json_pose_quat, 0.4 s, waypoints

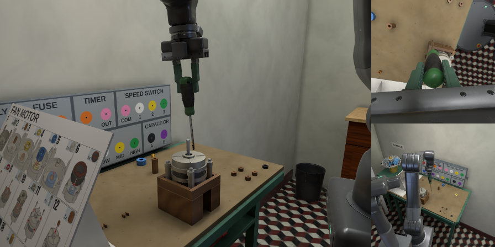R 525 -8 308, -7 -2 -100, -100 -6 7, 33. Base. Camera 243 608 381, 41 -88 -24, -91 -42 -1
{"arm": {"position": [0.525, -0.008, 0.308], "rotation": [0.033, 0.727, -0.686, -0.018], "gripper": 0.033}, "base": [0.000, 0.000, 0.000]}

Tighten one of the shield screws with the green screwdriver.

{"arm": {"position": [0.519, 0.009, 0.324], "rotation": [0.018, 0.914, -0.404, -0.026], "gripper": 0.024}}
